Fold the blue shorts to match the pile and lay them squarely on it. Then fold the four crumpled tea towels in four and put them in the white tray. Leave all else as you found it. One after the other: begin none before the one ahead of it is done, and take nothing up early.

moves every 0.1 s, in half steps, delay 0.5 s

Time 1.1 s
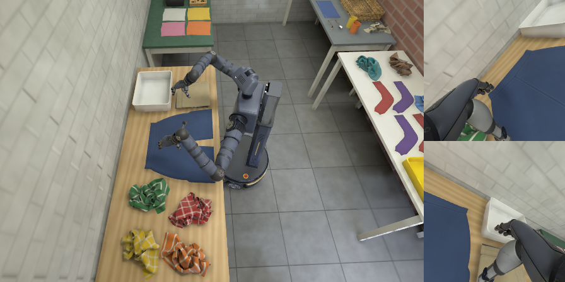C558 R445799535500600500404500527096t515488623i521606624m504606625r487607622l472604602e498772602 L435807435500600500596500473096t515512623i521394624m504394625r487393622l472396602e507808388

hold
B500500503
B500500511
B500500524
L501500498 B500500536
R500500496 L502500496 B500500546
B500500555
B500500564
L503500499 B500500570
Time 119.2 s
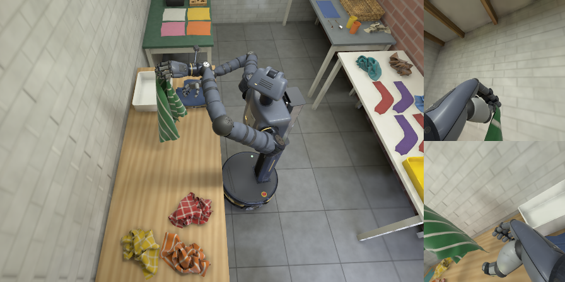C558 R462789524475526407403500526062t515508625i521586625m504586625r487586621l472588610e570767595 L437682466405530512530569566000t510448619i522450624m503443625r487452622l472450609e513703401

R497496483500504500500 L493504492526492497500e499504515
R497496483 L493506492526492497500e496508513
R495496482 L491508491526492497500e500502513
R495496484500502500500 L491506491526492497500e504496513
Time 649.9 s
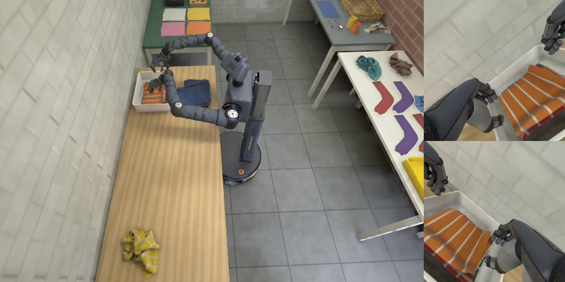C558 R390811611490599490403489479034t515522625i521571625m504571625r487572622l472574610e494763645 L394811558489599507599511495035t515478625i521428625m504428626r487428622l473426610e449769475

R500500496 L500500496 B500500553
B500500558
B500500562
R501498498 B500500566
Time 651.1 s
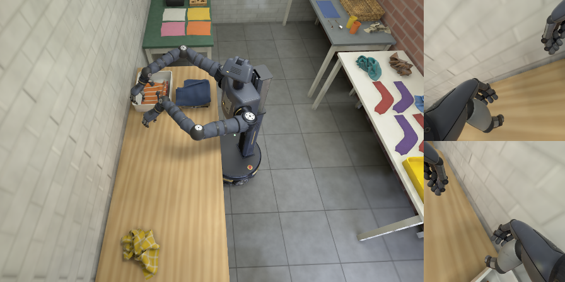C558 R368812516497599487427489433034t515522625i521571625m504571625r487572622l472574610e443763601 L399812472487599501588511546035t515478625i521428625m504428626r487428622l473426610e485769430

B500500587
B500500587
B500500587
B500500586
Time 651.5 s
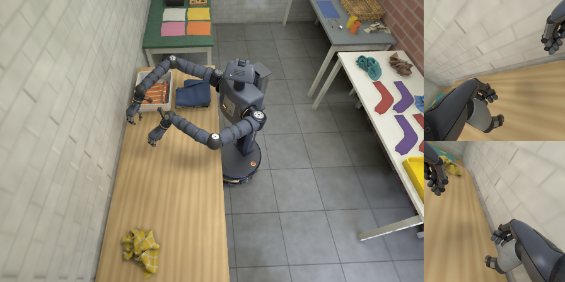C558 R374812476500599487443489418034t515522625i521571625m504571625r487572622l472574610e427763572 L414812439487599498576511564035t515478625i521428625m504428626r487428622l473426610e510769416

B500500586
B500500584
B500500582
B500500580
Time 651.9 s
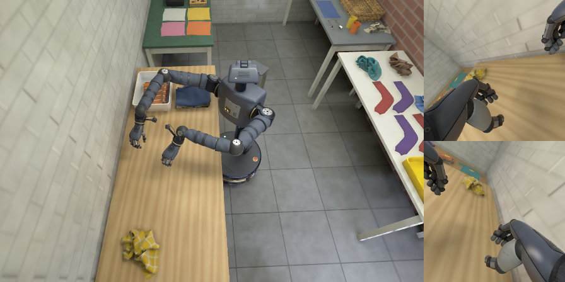C558 R393812431503599487466489407034t515522625i521571625m504571625r487572622l472574610e419763538 L440811406488599495557511581035t515478625i521428625m504428626r487428622l473426610e539769409

B500500578
B500500574
B500500570
L499500502 B500500567
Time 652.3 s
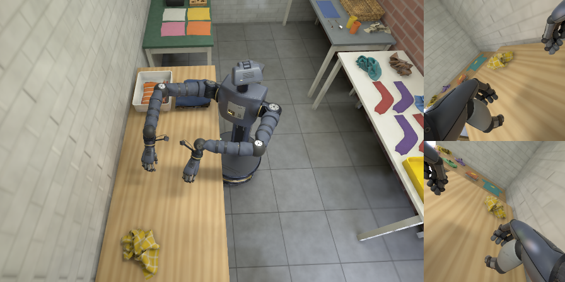C558 R425812390506599488494489401034t515522625i521571625m504571625r487572622l472574610e420763504 L477811379490599492532511594035t515478625i521428625m504428626r487428622l473426610e568769409

B500500563
B500500558
B500500553
B500500549
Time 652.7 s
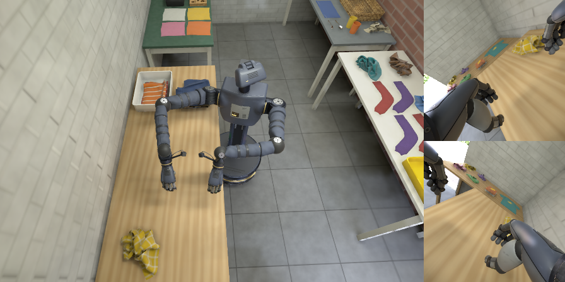C558 R457812365509599490515489402034t515522625i521571625m504571625r487572622l472574610e428763474 L510811366492599490511511599035t515478625i521428625m504428626r487428622l473426610e594769415

R497500501 L497498501 B500500544
B500500539
B500500533
B500500527
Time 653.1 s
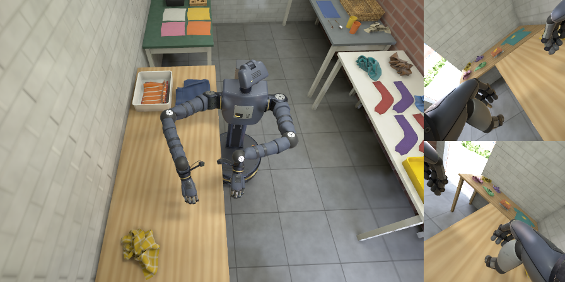C558 R482811352510599491530489405034t515522625i521571625m504571625r487572622l472574610e439763453 L535812361494599489496511599035t515478625i521428625m504428626r487428622l473426610e612769423

B500500521
R497500501 L498500499 B500500515
R496500503 L497500501 B500500509
L497500501 B501500503
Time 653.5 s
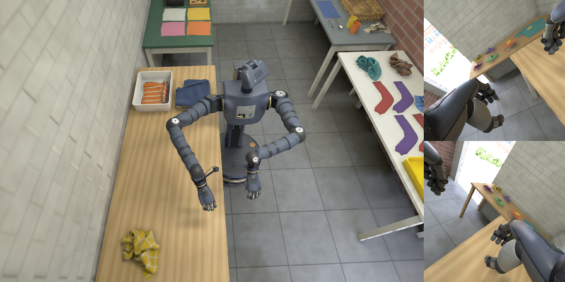C558 R503812345511599493541489410034t515522625i521571625m504571625r487572622l472574610e448763440 L554811360495599488484511598035t515478625i521428625m504428626r487428622l473426610e623769431

B507500500
B517500499
B528500500
R502504492 B539500500
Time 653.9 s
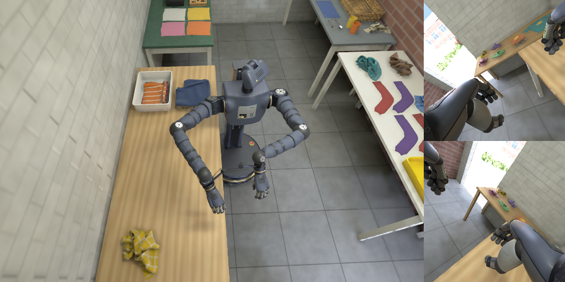C558 R511812343512599493545489412034t515522625i521571625m504571625r487572622l472574610e452763435 L562811360495599488480511597035t515478625i521428625m504428626r487428622l473426610e627769435

B548500499
B556500499
B561500499
B565500500
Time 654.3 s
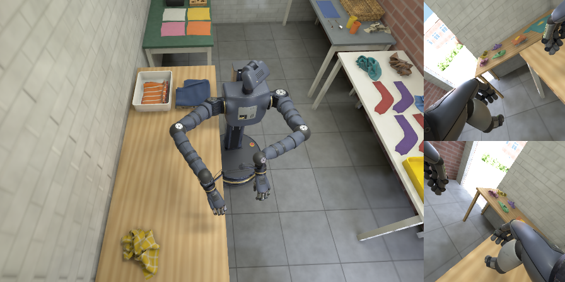C558 R512811335512599493546488412034t515522625i521571625m504571625r487572622l472574610e453763428 L563811352496599487479511597035t515478625i521428625m504428626r487428622l473426610e628769428

R501502498 B566500500
B566500500
B562500499
B557500499
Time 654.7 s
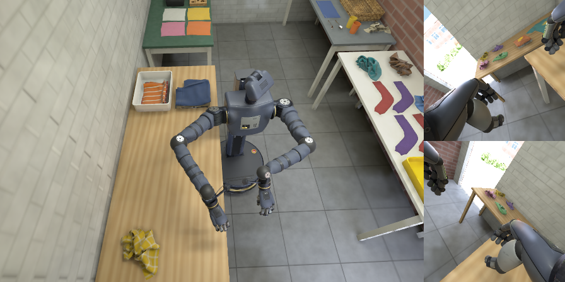C558 R515811314512599493545488412034t515522625i521571625m504571625r487572622l472574610e456763406 L566811331496599488480511597035t515478625i521428625m504428626r487428622l473426610e632769405

B550500500
B542500500
B532500500
B521500500
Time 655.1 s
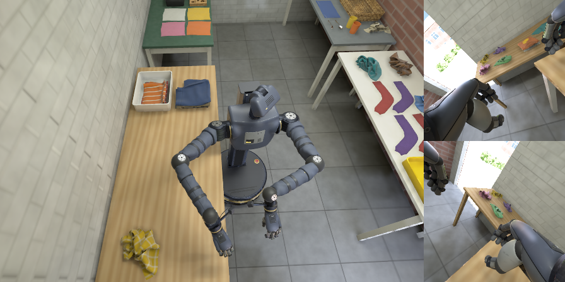C558 R519812286512599493545489412034t515522625i521571625m504571625r487572622l472574610e460763378 L570812303496599488480511597035t515478625i521428625m504428626r487428622l473426610e635769378

hold
B503500495
B505500485
B511500472
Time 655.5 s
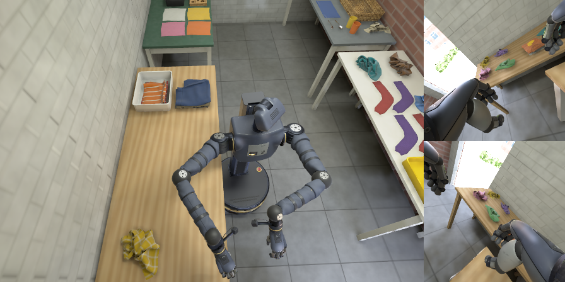C558 R522812266512599494545489412034t515522625i521571625m504571625r487572622l472574610e462763360 L572812283496599488480511597035t515478625i521428625m504428626r487428622l473426610e638769359

R496506496 L496504494 B516500460
B520499450
R496500500 L496502500 B523499440
L496498503500502500500 B525498433
